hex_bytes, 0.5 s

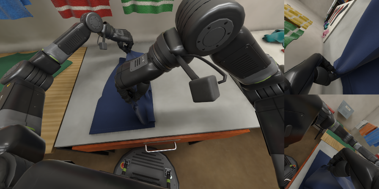R -35 257 152, -10 100 0, -100 -10 -2, 0, tips 16 43 125, 21 55 127, 3 52 127, -13 47 122, -28 49 110. L -90 363 539, 7 95 32, -97 14 -21, 0, tips 16 -35 125, 21 -51 126, 2 -48 125, -13 -47 121, -27 -49 110. Base. Head 11 49. Camera 630, -2 84 54, 100 3 0

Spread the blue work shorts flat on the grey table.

8229858408CC7F97B0FFF8008008008008008008008008008008008008008008007FA85B81997681A861FFF800800800800800800800800800800800800800800800800800800800800
